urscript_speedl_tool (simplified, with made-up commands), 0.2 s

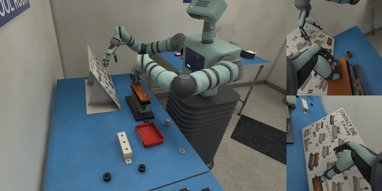R -176 430 1049, -1 100 0, -58 -1 -81, 81, tips 12 -11 103, 20 87 105, 6 90 105. L -9 486 913, 14 98 14, 70 0 -71, 12, tips 15 -22 90, 14 -56 92, 5 -38 52. Base. Camera 619, 4 53 85, 100 -7 0

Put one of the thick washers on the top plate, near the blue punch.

right: speedl(in_tool([0.000, 0.000, 0.000, 0.00, 0.00, 0.00]), a=5)
right: rq_move(0)
right: set_thumb([0.000, 0.000, 0.000])
right: set_index([0.000, 0.000, 0.000])
right: set_middle([0.000, 0.000, 0.000])
left: speedl(in_tool([0.000, 0.000, 0.000, 0.00, 0.00, 0.00]), a=5)
left: rq_move(221)
left: set_thumb([-0.001, 0.027, 0.008])
left: set_index([-0.005, -0.035, 0.014])
left: set_middle([0.000, 0.000, 0.000])
set_base([0.000, 0.000, 0.00])
